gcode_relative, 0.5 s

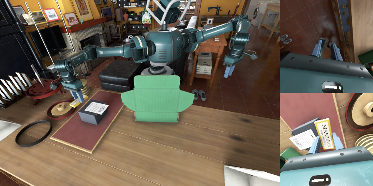R 248 -659 979, 4 4 -100, -76 -64 -6, 40. L 440 217 1014, -1 0 -100, 26 -97 0, 32. Base. Camera 956 -518 1450, -77 25 -59, 35 93 -6

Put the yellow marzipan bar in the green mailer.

T1 G91 G1 X16.1 Y144.5 Z0.4 A-0.3 B1.4 C-23.1 S34.9
